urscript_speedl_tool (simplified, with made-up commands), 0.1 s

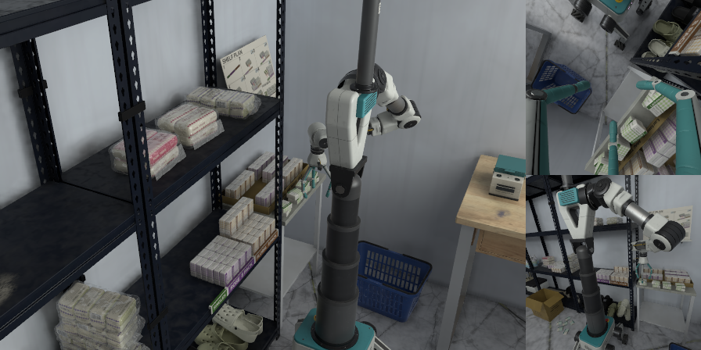R 231 1306 2171, 1 100 0, -91 0 42, 94, tips 0 -54 199, 46 27 199, -46 27 200. Base. Camera 2117, 0 49 87, 100 0 0

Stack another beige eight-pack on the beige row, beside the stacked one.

speedl(in_tool([-0.118, 0.186, 0.036, 0.00, 0.00, 0.00]), a=5)
rq_move(108)
set_thumb([0.000, 0.000, 0.000])
set_index([0.000, 0.000, 0.000])
set_middle([0.000, 0.000, 0.000])
set_base([0.000, 0.000, 0.00])
